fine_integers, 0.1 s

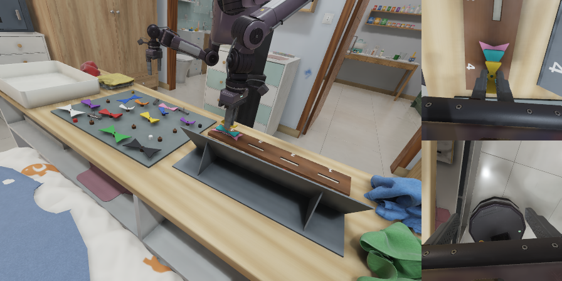R 442 -110 835, 0 0 -100, -26 -96 0, 110. L 64 510 843, 0 0 -100, 58 81 0, 14. Base. Camera 184 1130 1157, -9 -84 -53, -99 3 12
44172,-11011,83533,31127,-4166,-32,11000,6396,51013,84320,9638,29889,-27,1428,0,0,0

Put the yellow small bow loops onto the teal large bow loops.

44179,-11010,83534,31128,-4166,-29,11000,6418,51010,83946,9636,29883,-23,845,0,-27,-1
